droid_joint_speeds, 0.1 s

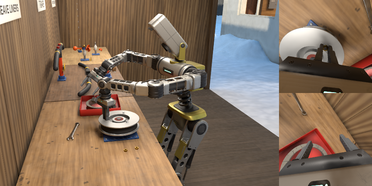R joints 95 73 -97 111 -119 52 -5, 541 -330 170, 71 5 -71, 58 -61 54, 90. L joints 87 7 -87 57 -94 91 -118, 548 28 105, 0 0 -100, 20 -98 0, 16. Torso joints 420. Base. Camera 1026 1362 753, -44 -84 -33, -89 46 0

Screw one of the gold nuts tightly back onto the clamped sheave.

[0.00, 0.00, 0.00, -0.01, 0.00, 0.00, 0.00, 0.18, 0.02, -0.09, -0.03, -0.16, 0.05, 0.06, -1.22, 1.00, 0.000, 0.000, 0.000, 0.00]
